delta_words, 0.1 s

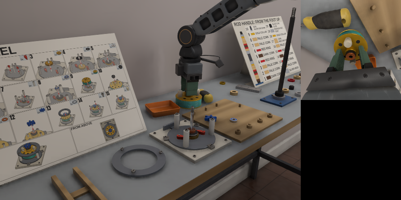R 133 314 900, 0 100 0, 20 0 -98, 41. Base. Camera 1119, 0 36 93, 100 1 0

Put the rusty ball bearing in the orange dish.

R left 7 up 32 near 18 tipaway 1 ccw 8 tipright 3 close 10 B500500500
